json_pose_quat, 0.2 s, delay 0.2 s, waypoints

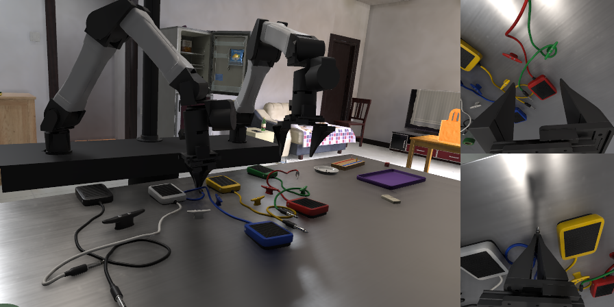R 334 -18 813, 12 9 -99, 26 96 12, 5. L 467 187 916, 15 -7 -99, 50 87 1, 75. Camera 1053 -434 1088, -80 57 -22, 56 82 7
{"right": {"position": [0.334, -0.018, 0.813], "rotation": [0.054, 0.136, 0.988, 0.054], "gripper": 0.005}, "left": {"position": [0.467, 0.187, 0.916], "rotation": [0.080, 0.259, 0.962, -0.016], "gripper": 0.075}}

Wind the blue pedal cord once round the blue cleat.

{"right": {"position": [0.333, -0.018, 0.813], "rotation": [0.054, 0.136, 0.988, 0.057], "gripper": 0.001}, "left": {"position": [0.446, 0.223, 0.938], "rotation": [0.052, 0.339, 0.939, -0.009]}}
